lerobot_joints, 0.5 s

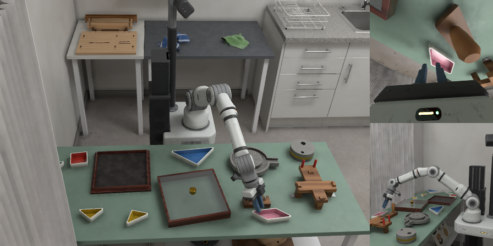R joints 79 48 65 22 49 -52, 264 -727 75, 34 -28 -90, 63 78 0, 22. Torso joints 344. Base. Camera -189 -1860 1419, 8 79 -61, 100 -7 3
{"j1.pos": 79.2, "j2.pos": 47.8, "j3.pos": 65.1, "j4.pos": 22.4, "j5.pos": 48.9, "j6.pos": -52.4, "grip.pos": 20, "t1.pos": 344.2, "forward.pos": 0.0, "left.pos": 0.0, "turn_left.pos": 0.0}

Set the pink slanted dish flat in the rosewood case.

{"j1.pos": 78.2, "j2.pos": 52.1, "j3.pos": 62.9, "j4.pos": 22.7, "j5.pos": 46.6, "j6.pos": -52.3, "grip.pos": 20, "t1.pos": 344.3, "forward.pos": 0.0, "left.pos": 0.0, "turn_left.pos": 0.0}
